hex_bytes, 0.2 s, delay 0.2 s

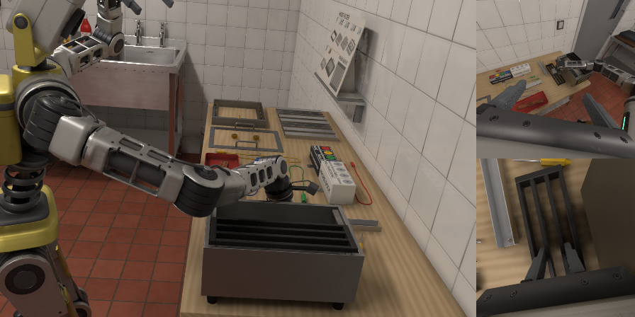R 200 643 994, 38 92 0, 1 0 -100, 35. L -216 118 1249, 72 55 -42, -57 12 -81, 110. Base. Camera 657, 3 40 92, 100 -8 0

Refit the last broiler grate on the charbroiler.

87F8016CD800800800FFF800800800800800800000800800800
